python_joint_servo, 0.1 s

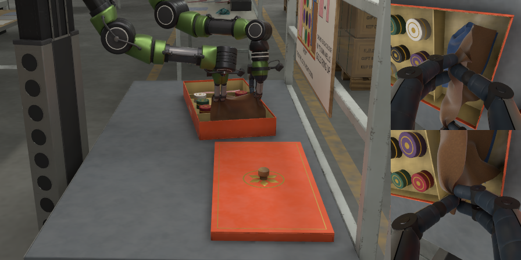R joints -20 22 60 66 -91 81, 497 102 946, -19 40 -90, 38 -81 -44, 0, tips 0 -5 142, 12 6 144, -12 7 144. L joints -10 30 60 11 -81 124, 623 157 950, -18 40 -90, 38 -81 -44, 0, tips 0 2 144, 12 -6 147, -12 -12 143. Torso joints 789. Base. Camera 1006 -1650 1480, -30 89 -34, 95 32 -2
right.servo_j([-0.350, 0.392, 1.048, 1.144, -1.595, 1.413])
right.gripper.move(0.000)
right.move_thumb(0.000, -0.005, 0.142)
right.move_index(0.012, 0.006, 0.144)
right.move_middle(-0.012, 0.007, 0.144)
left.servo_j([-0.171, 0.519, 1.043, 0.199, -1.415, 2.163])
left.gripper.move(0.000)
left.move_thumb(0.000, 0.002, 0.144)
left.move_index(0.012, -0.006, 0.147)
left.move_middle(-0.012, -0.012, 0.143)
torso.move(0.789)
base.move(0.000, 0.000, 0.000)

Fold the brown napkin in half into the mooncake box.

right.servo_j([-0.364, 0.389, 1.049, 1.146, -1.581, 1.417])
right.move_thumb(0.000, 0.010, 0.133)
right.move_index(0.012, -0.006, 0.138)
right.move_middle(-0.012, -0.004, 0.139)
left.servo_j([-0.164, 0.510, 1.047, 0.200, -1.412, 2.156])
left.move_thumb(0.000, -0.020, 0.130)
left.move_index(0.012, 0.017, 0.135)
left.move_middle(-0.012, -0.004, 0.140)
